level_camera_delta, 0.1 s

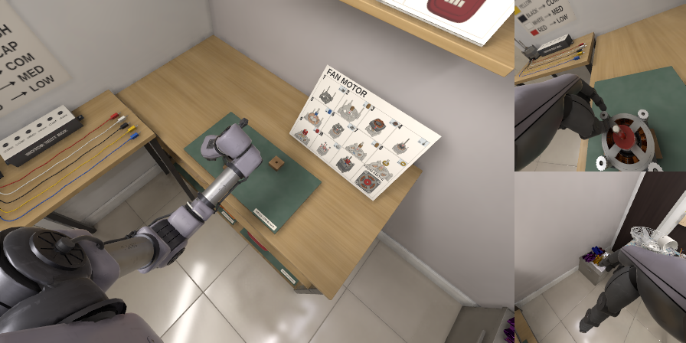R 430 587 -134, 12 94 32, 94 0 -35, 96, tips 15 -12 123, 26 105 124, 5 106 125, -16 106 122, -40 102 103. L -127 730 450, 15 97 17, 93 -8 -36, 8, tips 15 -30 124, 22 -63 126, 5 -44 72, -11 -40 65, -27 -38 58. Base. Head 43 63. Camera 834, 0 89 45, 100 0 0

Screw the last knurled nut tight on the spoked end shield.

R499500500500500500500 L499501499499496501495t500496500i500503500m500500502r500500502l500500501 B500500500
